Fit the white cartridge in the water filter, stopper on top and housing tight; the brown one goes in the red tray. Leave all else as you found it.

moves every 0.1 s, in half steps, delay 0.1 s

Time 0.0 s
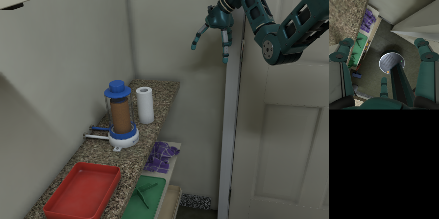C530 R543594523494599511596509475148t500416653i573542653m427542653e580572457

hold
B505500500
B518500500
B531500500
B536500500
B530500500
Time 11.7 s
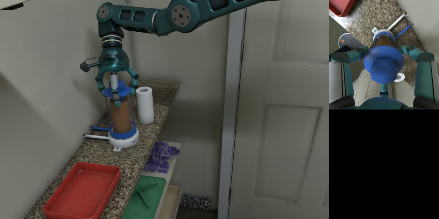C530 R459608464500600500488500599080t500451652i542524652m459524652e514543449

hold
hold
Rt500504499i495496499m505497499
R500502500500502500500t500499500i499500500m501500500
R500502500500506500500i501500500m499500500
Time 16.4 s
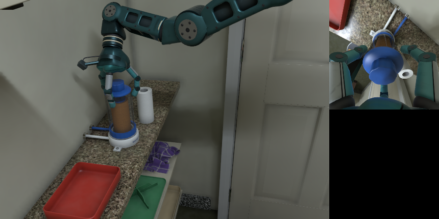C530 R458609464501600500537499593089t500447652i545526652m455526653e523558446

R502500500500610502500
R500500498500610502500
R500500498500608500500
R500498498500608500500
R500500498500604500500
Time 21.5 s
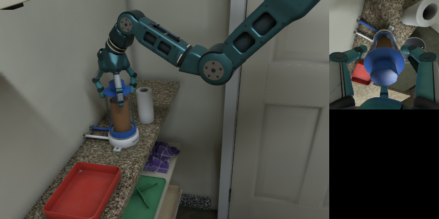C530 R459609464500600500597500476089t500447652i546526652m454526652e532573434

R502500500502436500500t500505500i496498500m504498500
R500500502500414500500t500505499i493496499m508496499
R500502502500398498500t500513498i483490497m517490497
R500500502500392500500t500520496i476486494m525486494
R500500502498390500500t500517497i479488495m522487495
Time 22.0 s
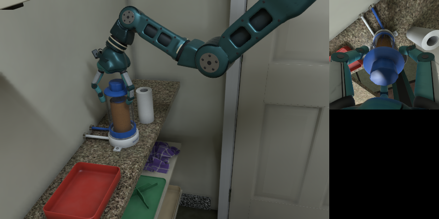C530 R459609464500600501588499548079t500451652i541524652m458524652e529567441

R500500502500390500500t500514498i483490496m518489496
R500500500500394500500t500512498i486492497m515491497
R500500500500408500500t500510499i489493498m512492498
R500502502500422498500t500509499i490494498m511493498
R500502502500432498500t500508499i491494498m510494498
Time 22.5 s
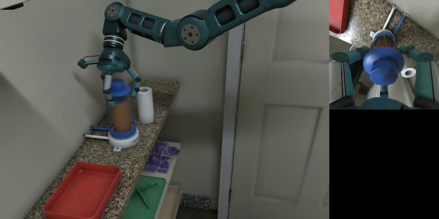C530 R459609464500600500512500599079t500451652i541524652m459524652e517548448

R500500500500456500500i492495499m509494499
R500502500500484500500i491494499m510493499
Rt500509499i490494499m511493499
R502500500500500500500
hold
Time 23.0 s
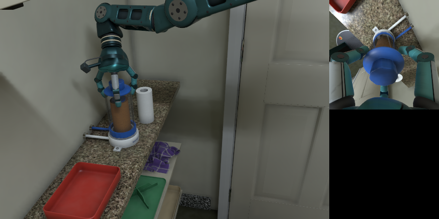C530 R459609464500600500485500599080t500451652i541524652m458524652e513540449

R500502500
hold
Ri491494498m510493498
Rt500507499i493495499m508494499
Rt500503500i497498500m503498500
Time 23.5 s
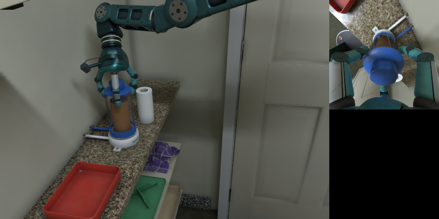C530 R459609464500600500485500599080t500451652i541524652m458524653e513540449

R500502502500502500500t500499500i501500500m499500500
R502502502500506500500t500499500
R502502500500512500500t500498500i502501500m498501500
R500502500500534500500t500498500i502501500m498501500
R498500500500558500500t500497500i502501500m497502500
R500498500500582500500t500498500i502501500
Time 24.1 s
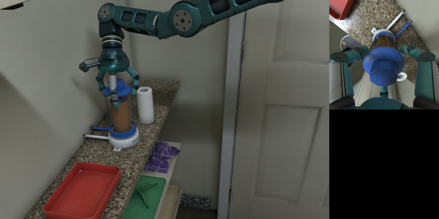C530 R459609464500600500511500599086t500448652i544525652m456526653e517550448

R502498500500598500500i502501500
R502500500500608500500
R500500500500610502500
R500500498500608502500
R500500498500608500500
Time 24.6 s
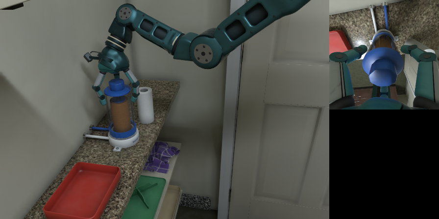C530 R459609464500600500589500545089t500447652i545526652m454526653e530568440

R500500498500610500500
R500500498500604500500
R500500498500568502500
R500500498
hold
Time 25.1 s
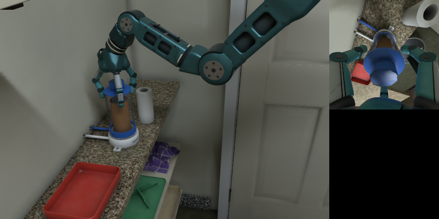C530 R459609464499600500597501475089t500447652i545526652m454526653e533573433

hold
R500500500500496498500t500502500i498499500m502499500
R500500500500490498500t500505500i496497500m504498500
R500500500500466500500t500505500
R502500500500436500500t500505500i496498500m504498500
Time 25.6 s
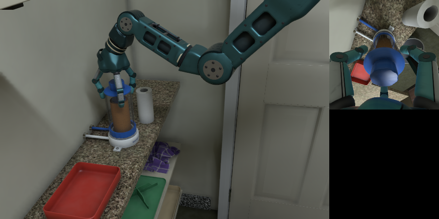C530 R459609464500600500599500487083t500450652i543525652m456525653e532573435

R502500502500412500500t500506499i492495499m508495499
R500500502500398500500t500514498i482490497m517490497
R500500502500392500500t500520496i475486494m524486494
R500500502498390500500t500517497i479488495m521488495
R500500500498390498500t500514498i482490496m517490496
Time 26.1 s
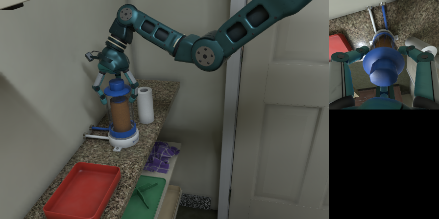C530 R459609464500600500569500573079t500452652i541524652m459524652e527564443

R500500500500392500500t500512498i485491497m514492497
R500500500500406500500t500510499i488492498m512493498
R500500502500422500500t500509499i489493498m510494498
R500500500500432500500t500508499i490494498m509494498
R500500500500456498500
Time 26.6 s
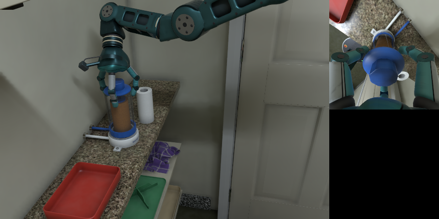C530 R459609464499600500492500600080t500451652i541524652m459524652e515544449

Rt500509499
R502500500500498500500i489493499m510494499
R502500500
Ri489492498m511493498
Rt500508499i491494499m508495499
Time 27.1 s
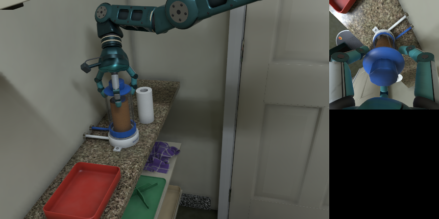C530 R459609464500600500485500599080t500451652i541524652m459524652e513541449

Rt500503500i497498500m503498500
R500500500500504500500t500499500i501500500m499500500
R500500500500508500500t500499500i501501500m499501500
R502502500500512500500t500498500i502501500m498501500
R500502502500532500500t500498500i502501500m498501500
R500500500500556500500t500497500i503501500m497502500
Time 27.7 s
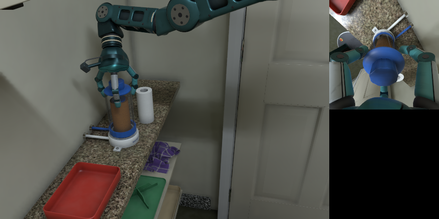C530 R459609464500600500493500600084t500449652i544525653m457525653e516546449

R500500500500580500500m498501500
R500500500500600500500t500499500m498501500
R502500500500608500500
R502500500500608500500
R500500498500610500500
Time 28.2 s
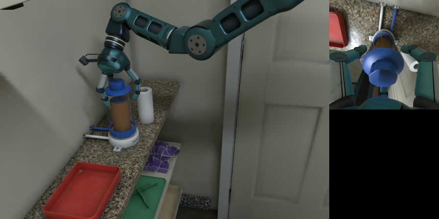C530 R459609464501600500563499577089t500447652i546526652m454526653e525562444

R500500498500610500500
R500500498500610502500
R500500498500604502500
R500498498500566500500
R500500498500524500500
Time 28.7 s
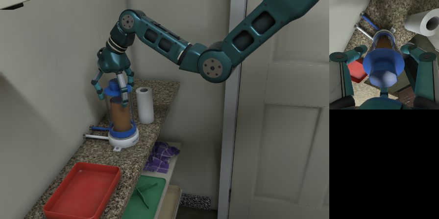C530 R459609464500600500598500480090t500447652i546526652m454527653e532573434

hold
hold
R500500500500496500500t500502500i498499500m502499500
R500500500500490500500t500505500i496498500m504498500
R502500500500464498500t500505500
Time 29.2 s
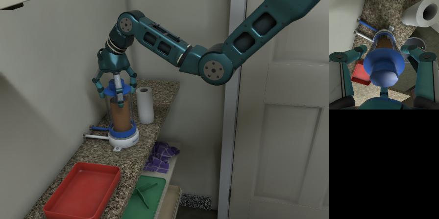C530 R459609464500600500597500477088t500447652i545526652m455526653e532573434

R502500500500436498500t500505500i496498500m504498500
R500500502500414500500t500506499i492495499m508495499
R500500502500398500500t500514497i482490496m518490496
R500500502500390500500t500520496i476486494m525486494
R500500502500390500500t500517497i480488495m522487495
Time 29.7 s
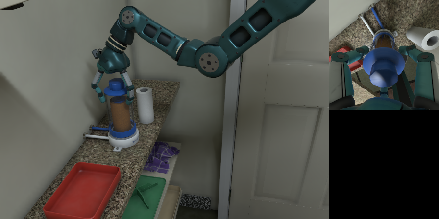C530 R459609464501600500588499548079t500452652i541523652m458524652e528567442

R500500500498392500500t500514498i484490497m518489497
R500500502498394500500t500512498i487492497m515491497
R500500502500406500500t500510499i489493498m513492498
R500500502500422500500t500509499i490494498m511493498
R500500502500432500500t500508499i491495499m510494499
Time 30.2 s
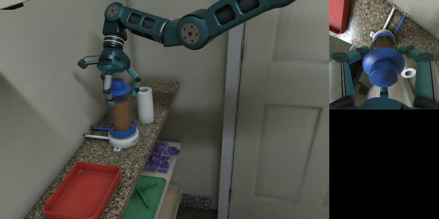C530 R459609464500600500511500599079t500451652i541523652m458524652e517548449

R502500500500456500500i492495499m509494499
Rt500509499i491494499m510493499
Rm510493498
Ri490494498m510493498
Rt500507499i492495499m508494499
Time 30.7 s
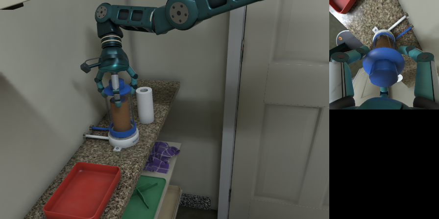C530 R459609464500600500486500599080t500451652i541524652m458524652e513541449

Rt500503500i497498500m503498500
R500500502500502498500t500499500i501500500m499500500
R500500502500506500500t500499500m499501500
R502502500500512500500t500498500i502501500m498501500
R500502500500532500500t500498500i502501500m498501500
R500500500500556500500t500497500i503501500m497502500
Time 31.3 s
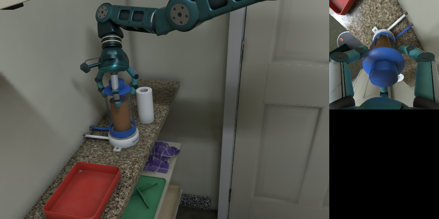C530 R459609464500600500490500600084t500449652i543525652m457525652e514543449

R500500500500582500500t500498500m498501500
R500500500500600500500i502501500
R502500500500608500500
R502498500500608502500
R500500498500610502500
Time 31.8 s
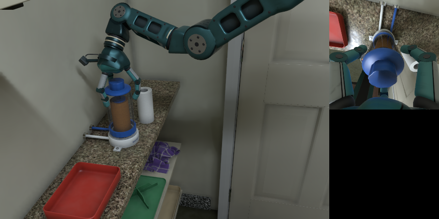C530 R459609464501600500564499577089t500447652i545526652m454526652e525562444

R500500498500610500500
R500500498500608500500
R500500498500604500500
R500500498500568500500
hold
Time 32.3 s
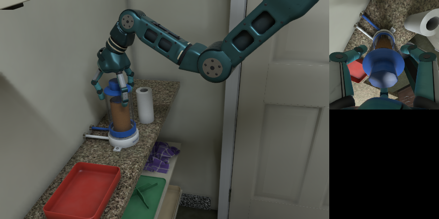C530 R459609464500600499598500480089t500447652i545526652m454526652e532573434

R500500500502504500500
hold
hold
R500500500500496500500t500502500i498499500m502499500
R500500500500488500500t500505500i496497500m504497500
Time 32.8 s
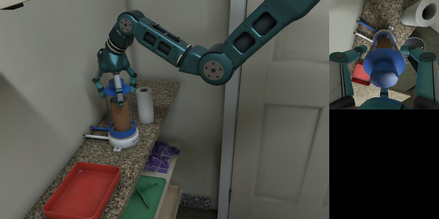C530 R459609464500600500597500475089t500447652i545526652m454526652e532573433

R500500500500464500500t500505500
R500500500500438500500t500505500i496498500m504498500
R500500502498414500500t500505499i492496499m508496499
R500500502498398498500t500513498i483490497m517490497
R500500502500390500500t500519496i476486494m524486494
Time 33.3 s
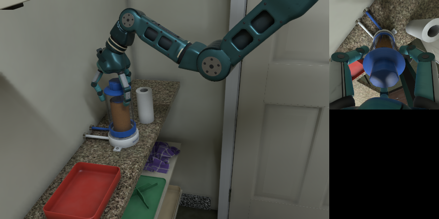C530 R459609464500600500596500529081t500451652i542524652m458524652e530569440

R500500502500390500500t500516497i479488495m521488495
R500500502500390500500t500514498i482490496m518490496
R500500502498392500500t500511498i485491497m515492497
R500500502498406498500t500510499i487493498m513493498
R500500502500422498500t500509499i489493498m511493498
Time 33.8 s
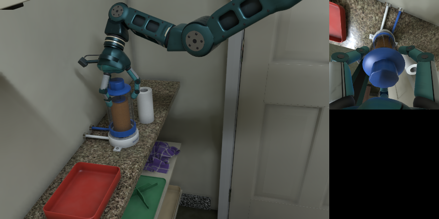C530 R459609464500600500526500597079t500452652i541524652m459524652e519552448

R500500502500432500500t500508499i490494498m510494498
R500500500500456500500t500508499
hold
Ri489493498
hold
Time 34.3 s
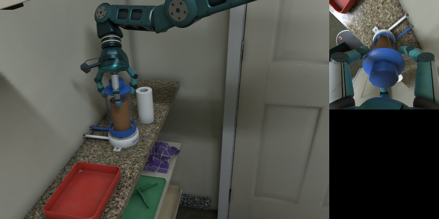C530 R459609464500600500485500599080t500451652i541524652m459524652e513540450

Rt500507499i491494499m509495499
Rt500503500i497498500m503498500
R500500502500502500500t500499500i501500500m499500500
R502500502500506500500t500499500
R502500500500512500500t500498500i502501500m498501500
R500502500500534500500t500498500i502501500m498501500
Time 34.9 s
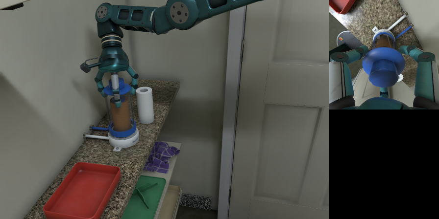C530 R459609464500600500490500599084t500449652i543525652m457525652e514543449

R500500500500558500500t500497500i503501500m497502500
R500500500500582500500
R500500500500600500500t500499500
R502500500500608500500
R502500500500608500500
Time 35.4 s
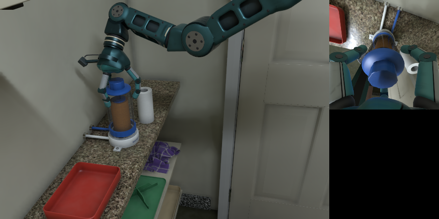C530 R459609464501600500564499577089t500447652i546526652m455526652e525562444

R500500498500608500500
R500500498500610500500
R500500498500610500500
R500500498502604502500
R500500498502566502500
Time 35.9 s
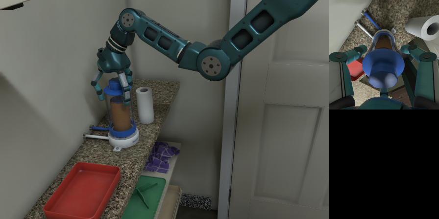C530 R459609464501600500600499495089t500447652i546526652m455526652e532572437

R500500498500524500500
R500500500500504500500
hold
Rt500502500i498499500m502499500
R500500500500498500500t500505500i496497500m505497500
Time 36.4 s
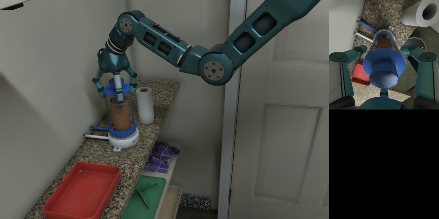C530 R459609464500600500597500475089t500447652i546526652m455526652e532573433

R500500500500492500500t500505500
R500500500500466498500t500505500i496498500
R500500500500438498500t500504499i493496499m507496499
R500500502500416500500t500512498i484491497m516491497
R500500502500400500500t500518497i476486494m524486494
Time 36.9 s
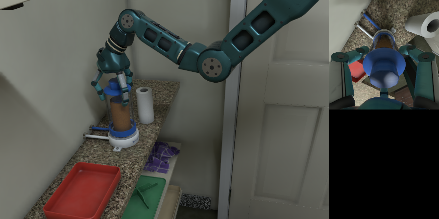C530 R459609464500600500599499517080t500452652i542524652m458524652e531571437

R500500502498392500500t500516497i479488495m521488495
R500500502498390500500t500513498i482490496m518490496
R500500502500390500500t500511498i485491497m515492497
R500500502500392500500t500509499i487492498m513493498
R500500502500404498500t500508499i488493498m512493498
